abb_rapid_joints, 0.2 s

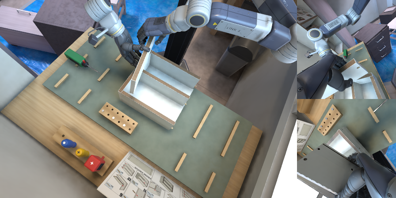R joints 37 62 -72 87 94 -77 125, 488 13 265, -9 98 -18, 5 -17 -98, 96, tips 16 -21 118, 21 111 122, 4 109 123, -12 109 120, -28 104 102. L joints 36 89 -86 107 95 -53 -9, 405 -5 287, 2 -8 -100, -21 97 -8, 33, tips 15 -23 124, 21 -71 125, 4 -71 126, -12 -72 121, -28 -74 109. Torso joints 682. Base. Camera 830 187 840, -34 -12 -93, -51 86 7
T_ROB_R: MoveAbsJ [37.4,62.3,-71.9,86.6,94.2,-77.0,124.7], vmax, fine, tool0;
T_ROB_R: g_MoveTo 96.0;
T_ROB_R: Set_thumb [15.7,-21.1,118.1];
T_ROB_R: Set_index [20.9,110.8,121.6];
T_ROB_R: Set_middle [4.4,109.3,123.4];
T_ROB_R: Set_ring [-12.2,109.3,120.1];
T_ROB_R: Set_little [-27.6,103.9,102.5];
T_ROB_L: MoveAbsJ [36.3,88.7,-86.4,107.1,95.5,-52.9,-8.9], vmax, fine, tool0;
T_ROB_L: g_MoveTo 33.0;
T_ROB_L: Set_thumb [15.3,-22.9,124.0];
T_ROB_L: Set_index [21.1,-70.6,125.1];
T_ROB_L: Set_middle [4.0,-71.0,125.7];
T_ROB_L: Set_ring [-12.2,-71.8,121.5];
T_ROB_L: Set_little [-27.6,-73.8,109.4];
Set_torso [681.6];
Set_base [0.0,0.0,0.0];

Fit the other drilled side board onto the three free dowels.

T_ROB_R: MoveAbsJ [37.5,62.3,-71.9,86.7,94.3,-77.0,124.8], vmax, fine, tool0;
T_ROB_R: Set_thumb [13.2,-12.8,120.4];
T_ROB_R: Set_index [20.2,96.8,125.6];
T_ROB_R: Set_middle [4.4,100.8,124.5];
T_ROB_R: Set_ring [-11.5,101.9,122.1];
T_ROB_R: Set_little [-27.6,104.0,102.7];
T_ROB_L: MoveAbsJ [36.2,86.0,-90.0,107.2,91.6,-50.1,-9.0], vmax, fine, tool0;
T_ROB_L: g_MoveTo 33.3;
T_ROB_L: Set_thumb [15.4,-22.6,124.1];
T_ROB_L: Set_index [21.1,-70.5,125.2];
T_ROB_L: Set_middle [3.7,-70.7,125.1];
T_ROB_L: Set_ring [-12.3,-71.7,121.5];
T_ROB_L: Set_little [-27.6,-73.7,109.4];
Set_base [0.0,0.1,0.0];
